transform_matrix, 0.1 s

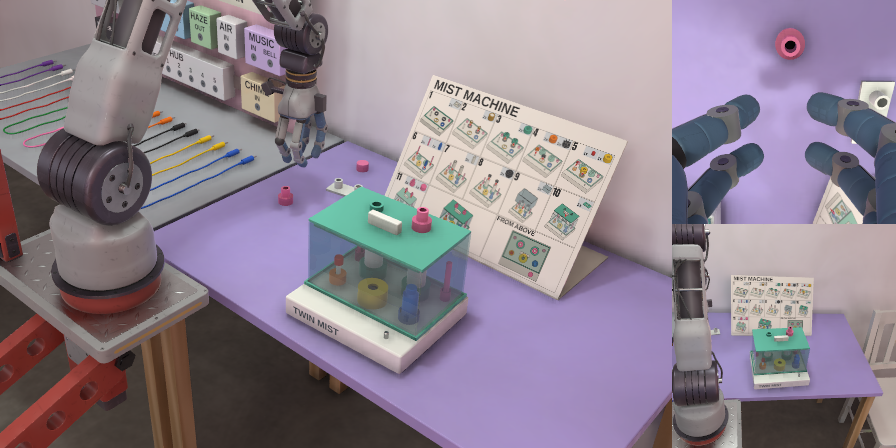R 781 35 890, 0 -1 -100, 98 19 0, 29, tips 18 -23 147, 18 23 147, -18 22 146, -18 -23 146. Base. Camera -274 -971 1634, 64 55 -53, 66 -75 3
matrix: -0.195 0.981 -0.002 0.781 0.981 0.195 -0.010 0.035 -0.009 -0.004 -1.000 0.890; gripper: 0.029; thumb: 0.018 -0.023 0.147; index: 0.018 0.023 0.147; middle: -0.018 0.022 0.146; ring: -0.018 -0.023 0.146
base: 0.000 0.000 0.000

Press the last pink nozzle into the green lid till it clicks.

matrix: -0.200 0.980 0.003 0.787 0.980 0.200 -0.002 0.055 -0.003 0.002 -1.000 0.843; gripper: 0.030; ring: -0.018 -0.022 0.146
